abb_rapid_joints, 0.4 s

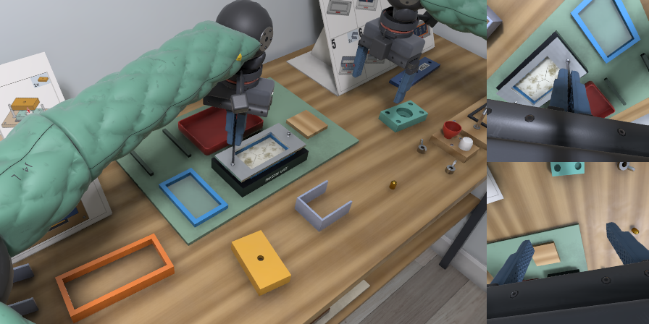R joints 108 70 -95 104 98 -99 -55, 718 -489 138, 0 0 -100, -100 -1 0, 100. L joints 103 11 -93 86 -77 93 22, 772 -154 120, -2 4 -100, 79 61 1, 4. Torso joints 451. Base. Camera 302 246 667, 53 -48 -70, -63 -78 6
T_ROB_R: MoveAbsJ [108.0,69.7,-95.3,104.3,98.4,-99.0,-55.5], vmax, fine, tool0;
T_ROB_R: g_MoveTo 100.4;
T_ROB_L: MoveAbsJ [102.9,11.3,-92.5,85.6,-77.2,93.3,21.8], vmax, fine, tool0;
T_ROB_L: g_MoveTo 3.6;
Set_torso [451.2];
Set_base [0.0,0.0,0.0];

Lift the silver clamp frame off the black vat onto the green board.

T_ROB_L: MoveAbsJ [100.9,11.8,-89.7,87.4,-81.6,94.6,-28.3], vmax, fine, tool0;
T_ROB_L: g_MoveTo 0.0;
Set_base [0.0,0.1,0.0];
